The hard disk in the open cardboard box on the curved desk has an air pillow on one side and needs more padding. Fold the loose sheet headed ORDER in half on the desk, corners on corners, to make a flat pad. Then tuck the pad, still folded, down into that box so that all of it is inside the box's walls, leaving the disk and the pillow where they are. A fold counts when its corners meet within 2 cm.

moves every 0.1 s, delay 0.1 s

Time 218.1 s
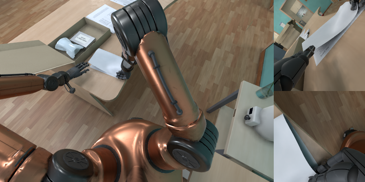C564 R470659357423558525555581482000t511534606i518541605m504539606r489538602e498546309 L417657349508598519462521410025t547413562i523380581m504371586r485379582e387561269

L537489517500508500500
L538497523500511500500
L538500525500512500500
L539504524500511500500
L539507523500511500500
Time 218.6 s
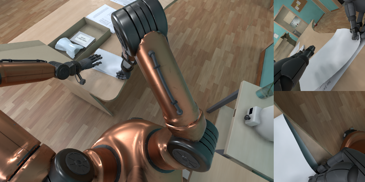C564 R470659356422558525555581482000t511534606i518541605m504539606r489538602e498546309 L436651358510598518449521417025t547413562i523380581m504371586r486379582e393560278

L540509521500511500500
L540510518500511499500
L539512510500511500500
L534516503500510500500
L522522501500507500500
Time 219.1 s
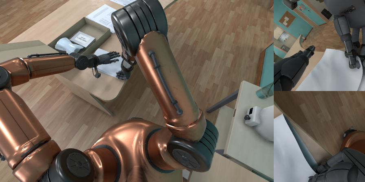C564 R470659356422558525555581482000t511534606i518541605m504539605r489538602e498546309 L458656367514598515433520429025t547413562i523380581m504371586r486379582e397575291

L509527501
L503529501500501500500
L501526502
L499517501
L499503500
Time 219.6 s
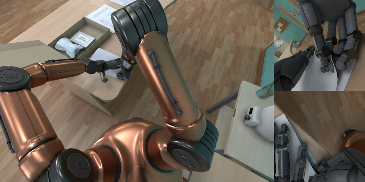C564 R470659356422558525555581482000t511534606i518541605m504539605r489538602e498546309 L465668367515598514428520434025t547413562i523380581m504371586r486379582e400587296

L500484499500499500500i499500501
L499467500499496500500m500502503
L490468503499491500500m500501501
L480482505500487500500
L480503507500487500500
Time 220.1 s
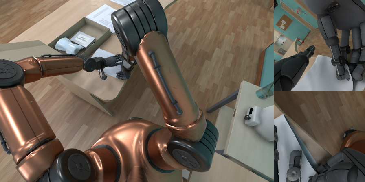C564 R470659356422558525555581482000t511534606i518541605m504539606r489538602e498546309 L464661368515598515431521431025t547413562i522379581m504371586r486379582e402575295

L486521507500490500500
L493530505500494500500e517507514
L497528502
L499517501
hold
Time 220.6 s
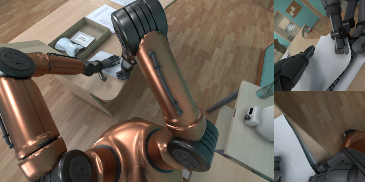C564 R470659356422558525555581482000t511534606i518541605m504539605r489538602e498546309 L456669370512598517444521420025t547413562i522380582m504371586r485379582e410572300

hold
hold
L501483499499499501500m499502503
L499466499499497501500
L489466504499492500500m500501501
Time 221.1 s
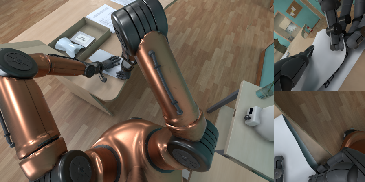C564 R470659356422558525555581482000t511534606i518541605m504539605r489538602e498546309 L456668370512598518445522420025t547413562i522379581m504371585r486379582e411570299

L479481508499487500500
L480504509500488500500m500499499
L486523508500491500500m500499499
L493531506
L498528503
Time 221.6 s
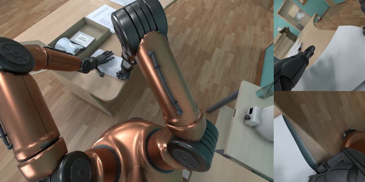C564 R470659356422558525555581482000t511534606i518541605m504539605r489538602e498546309 L448663374508598519460521411025t547413562i522379582m504371586r486379582e416563299

L499517501
L500503500
L501483500499499500500
L500466501499497500500m500502502
L489467505500493500500
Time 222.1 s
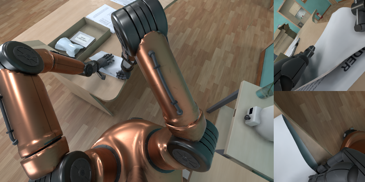C564 R470659356422558525555581482000t511534606i518541605m504539605r489538602e498546309 L448668374508598519461521410025t547413562i522379582m504371585r486379582e417566301

L478481510500489500500
L478504512500489500500
L486523510500492500500
L493531506m500499500
L497528503
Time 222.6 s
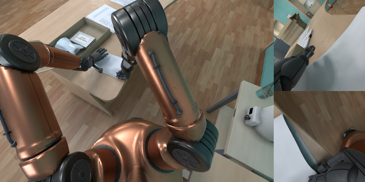C564 R470659356422558525555581482000t511534606i518541605m504539605r489538602e498546309 L440663378505598520476521405025t547413562i522379582m504372586r486379582e419562301

L499517501
L500503500
L500482500
L502465498499501500500
L510467489499506500500
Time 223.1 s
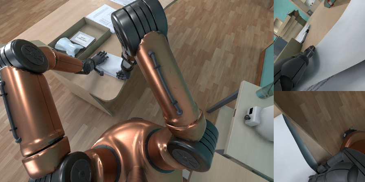C564 R470659356422558525555581482000t511534606i518541605m504539605r489538602e498546309 L439667379505598521477521405025t547413562i522379582m504371585r486378582e420566302

L517481479499512500500
L520495472500516500500
L521505471500517500500
L516516477500514500500
L509524486500509500500
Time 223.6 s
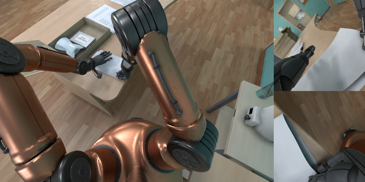C564 R470659356422558525555581482000t511534606i518541605m504539605r489538602e498546309 L448659368509598519457521412025t547413562i522379582m504371586r485379582e413558295

L504528494
L501527498
L499517500
L499506500499500500500
hold
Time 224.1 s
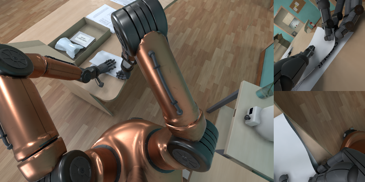C564 R470659356422558525555581482000t511534606i518541605m504539605r489538602e498546309 L451670364510598519450522416026t547413562i522379581m504369584r485378582e411567298

Li500501501m500503503
Rt503519494i499494497
R498501501t502508498i499502500m499507500r499508502 Lm500504503r499501501
R499497501t501487500i500519502m499519502r497524502
R499496500t502475500i500526501m499528501r500532500 Li500502502m500504504r499501502
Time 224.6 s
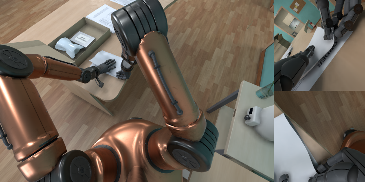C564 R470659356422558525555581482000t511535606i518542605m504540605r489540603e498546309 L450671364511598519450522416026t547413562i522379580m504369583r486378581e410568298

R500497499t502474499i499526499m500530500r500522499 Lm499504505
R504499498t500479498i499520498m500528499r500520499 Lm499505506
R509501497t500490498i499518498m500526499r501517499
R517501494i499516499m500526500r502517498 Lm498505506r499501501
R527500491i499515499m500526500r502514498 Lr499502502
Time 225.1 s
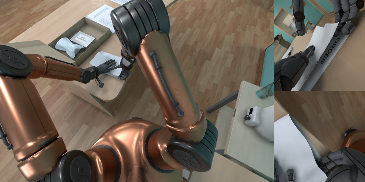C564 R470655357422557525554582483044t513507605i518567605m504560603r489567602e499543307 L451670364511597520449523417026t547413562i523379581m505370584r485378581e410568298

R537497488i499513499m499525499r502512498 Lm496505506r499501501
R542495487497502503500m499523499 Lm496506507r500501501
R538495491488511516500i500506499m499506500r500501500 Li499501502m495506507
R530496495479520529500i501495501m500490502r499494502e552507526
R524498499475525535500i501492502m500486503r498492502 L499503500m496507507
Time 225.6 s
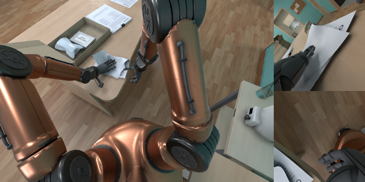C564 R487652351418552526545585472066t513506604i517581604m503588603r491581600e516538311 L451670364511597520449523417026t547413562i522380581m505370584r484378582e410568298

R517500500474526537500m500489502r499494501 Li500501501m496507508
R514501501473527537500i500496501 Li501500500
R512501501473526537500i500498500 L500503499i501501500m496507508
R510501501472525537500 L508503498
R509501502471524536500 L517503497m497508508r501501500
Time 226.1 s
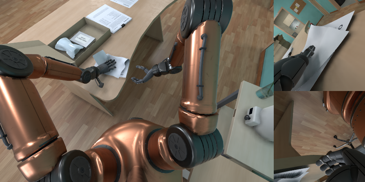C564 R496651352417513554465562430055t513506604i518573606m503573606r490573602e540553326 L451671364511597520449523417026t547413562i522379582m503370584r484378582e410568298

R508503502469522536500e528546515 L523504496r501500500
R505504502467519536500 L525504495m503508508
R502505503465516535500 L524503495i500499500m504508508
R501506504464513535500 L523503495m506508509
R499508505463509535500 L514504497m506508509
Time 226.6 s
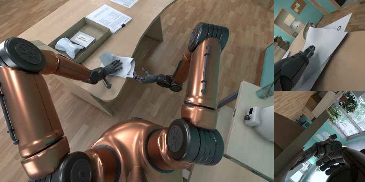C564 R500652354438505578422487439054t513506604i518572605m503573606r490573602e555577333 L461671362511597520450523416025t547413562i522380581m498370584r485378582e421565302

R497510506462506535500e522541497 L506504498i500500499m506508509
R496510507462504535500e521540494 L501503498i500499498m506509509r499500500
R497510507463503535500e515536494 Li500500499m506510509
R496509506467503532500 Li500500501
R497507505472502526500 Lm505510510
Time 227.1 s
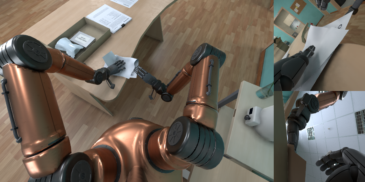C564 R499658357439524575457410494054t513506604i518572605m503573606r490573602e565599331 L465670362511597520450523416026t547413562i523379580m503370584r485378582e424564303

R498505503484501515500
R499502501495500505500 Li500500499
R500500500499500501500
Lm503510511
Lm502511511
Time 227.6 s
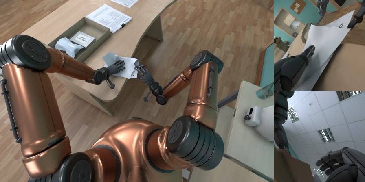C564 R498660358434528570482404520054t513506604i518572605m503573606r490573602e567605330 L465670362511597520450523416025t547413562i522380582m505370585r485378582e424564303

L501500498
L501497499i500499498
L501496498
L500496498m501508507
L500497499m500506505
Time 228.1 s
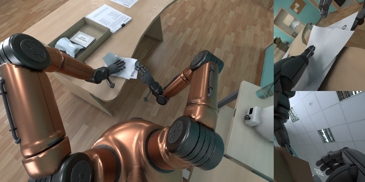C564 R498660358434528570481404520054t513506604i518572605m503573606r490573602e567605330 L466669362511598519450522416022t547413562i522381583m506375590r485378582e424563302

L500497500m499503503
L500498500499500500500m499501501
Lm498500500
Lm498498498
Lm498497497
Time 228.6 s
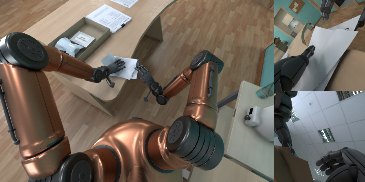C564 R498660358434528570481404520054t513506604i518572605m503573606r490573602e567605330 L466667361511598518450521416021t547413562i522381584m505377592r485378582e424561302

Lm499497497
Lm500496496
L500499499
Lm500498498
L500499499m500499499
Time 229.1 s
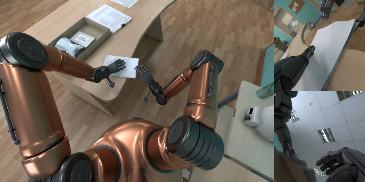C564 R498660358434528570481404520054t513506604i518572605m503573606r490573602e567605330 L466667361511598518450521416024t547413562i522381584m504372587r485378582e424561302

hold
hold
R498500506500495500500t500506501i500495500m500495500r500495500
R496500514500490500500
R495500518500488500500i500495500m500495500r500495500
R494500519500487500500t500504500i500495500m500494500r500495500
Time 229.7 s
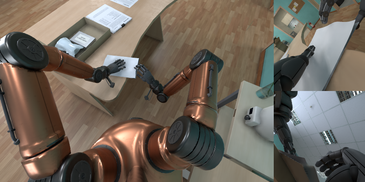C564 R497660361429528565480404519047t513510605i518569605m503570606r490570602e566603331 L466667361511598518450521416024t547413562i522381583m504371586r485378582e424561302

R494499519500488500500t500503500i500495500m500494500r500495500
R495499516500489499500t500503500i500495500m500494500r500495500
R497500509500493499500t499504500i500495500m500494500r500495500
R500500503t499505500i500495500m500494500r500495500
Rt500505500i500494500m500494500r500495500
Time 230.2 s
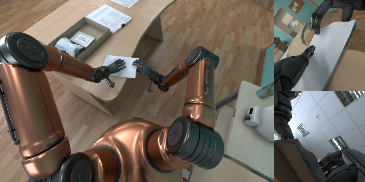C564 R494661369417528549476404514034t513515605i518562605m503561606r490563602e562602332 L466667361511598518450521416024t547413562i522381583m504371586r485378582e424561302

Rt500505500i500494500m500494500r500495500
Rt500506500i500494500m500494500r500495500
Rt500506500i500494500m500494500r500495500
Rt500506500i500494500m500494500r500495500
Rt500506500i500494500m500494500r500495500
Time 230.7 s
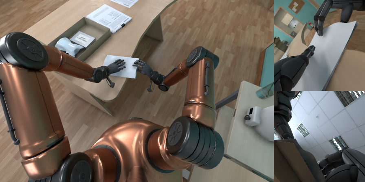C564 R494661369418528549476404514017t513523605i518553606m503552606r490555602e562602332 L466667361511598518450521416025t547413562i522381583m504371586r485378582e424561302

Rt500506500i500494500m500494500r500495500 Li500499498
Rt500506499i500494499m500494499r500495500
Rt500507499i500493499m500494499r500495500
Rm500494499r500495500
Rt500505500i500495499m500495500r500495500
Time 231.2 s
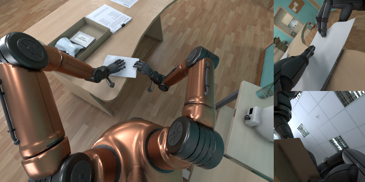C564 R494661369418528549476404514000t513531605i518544605m503543605r490547602e562602332 L466667361511598518450521416024t547413562i522381584m504371586r485378582e424561302

Rt500504500m500497500r500494500
Rt500508498m500497499r500494500
Rt501513495i499492497m501495497
Rt501516494i498491496m501494496
hold
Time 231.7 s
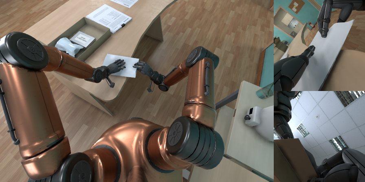C564 R494661369418528549476404514000t513531606i518543606m503541607r490539603e562602332 L466667361511598518450521416024t547413562i522381584m504371586r485378582e424561302

hold
hold
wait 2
L504488498500494500500
L509476496500487500500
L511469494500484500500
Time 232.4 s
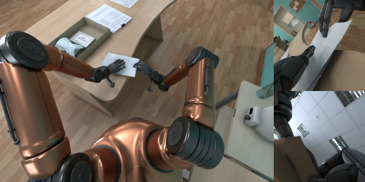C564 R494661369418528549476404514000t512531605i516543606m503541606r490539603e562602332 L466666361510598518453521414024t547413562i522381584m504371586r485378582e426559301

R500498500 L507467492500485500500
R498490502 L495466485498489501500
R497481504 L482466477497495502500
R496475505 L473467473496499502500
R495473507 L468470471495502502500
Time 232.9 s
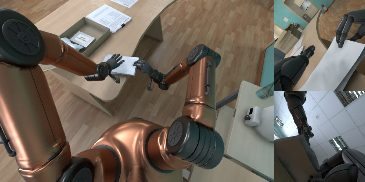C564 R493657370418528549476404514000t512531605i516543606m503540606r490538603e562598333 L465648354505598518472519406024t547413562i522381584m504371586r485378582e436540291

R492471512 L467471470495503502500
R488470517 L467471469495504501500
R484470521 L467472470495504501500
R482472523 L467473471495503502500
R484479520500501501500 L474478477496502501500
